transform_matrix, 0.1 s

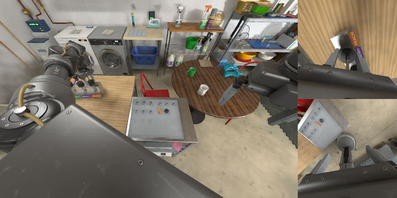R 367 -124 1358, 0 0 -100, 0 -100 0, 110. L 409 777 1006, 0 0 -100, -100 4 0, 50. Base. Head 30 53. Camera 115 37 1592, 52 30 -80, 50 -87 0
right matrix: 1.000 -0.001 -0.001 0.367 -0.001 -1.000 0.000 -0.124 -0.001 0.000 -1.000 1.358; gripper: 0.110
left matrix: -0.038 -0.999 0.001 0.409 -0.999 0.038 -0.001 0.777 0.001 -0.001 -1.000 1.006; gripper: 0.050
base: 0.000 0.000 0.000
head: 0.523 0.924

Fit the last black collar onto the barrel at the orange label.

right matrix: 1.000 -0.001 -0.001 0.367 -0.001 -1.000 -0.001 -0.124 -0.001 0.001 -1.000 1.358
left matrix: -0.518 -0.856 0.000 0.408 -0.856 0.518 -0.002 0.777 0.002 -0.001 -1.000 1.006; gripper: 0.044
